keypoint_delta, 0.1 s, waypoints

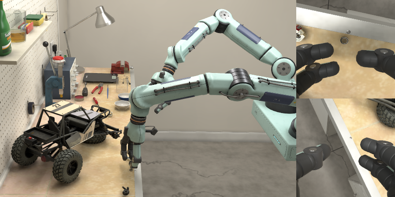R 45 723 1781, -40 79 -47, -88 -19 43, 45, tips 0 -35 177, 15 32 178, -15 33 178. L -37 819 1423, -14 99 0, 30 4 -95, 27, tips 0 26 158, 15 -26 160, -15 -20 160. Camera 860, 2 36 93, 100 -4 0

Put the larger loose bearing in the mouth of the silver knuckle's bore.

R499501500505500498497498501t500500500i500500500m500500500 L501501500499499504501500495t500498500i500497500m500501500
